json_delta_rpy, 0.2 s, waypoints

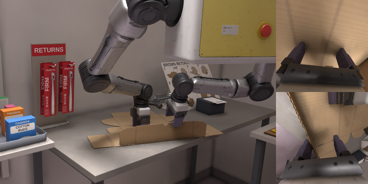R 356 -39 91, 34 0 -94, 94 1 34, 65. L 485 61 15, 0 0 -100, -100 -1 0, 94. Base. Camera -763 542 496, 91 -34 -23, -34 -94 4

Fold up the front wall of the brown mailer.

{"right": {"position": {"x": 30.7, "y": -0.3, "z": -9.2}, "rotation": {"roll": 0.1, "pitch": -2.8, "yaw": 0.0}, "grip": 0.68}, "left": {"position": {"x": -3.2, "y": 0.2, "z": -9.0}}}
